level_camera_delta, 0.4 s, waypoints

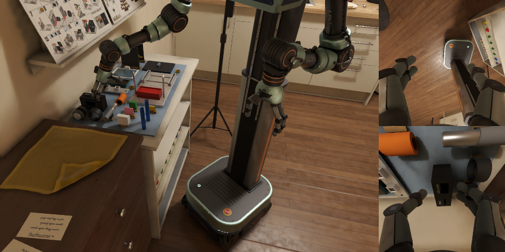R -403 688 1074, -37 93 7, -19 0 -98, 58, tips 0 -38 145, 12 37 147, -12 37 147. L 250 535 685, 0 100 0, -65 0 76, 100, tips 0 60 146, 12 -58 147, -12 -58 147. Base. Camera 789, 2 63 77, 100 -2 0

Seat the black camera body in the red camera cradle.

R494527500500500500490t500505500i500496500m500495500 L500500500500500500501t500499500i500500500m500500500 B500500500
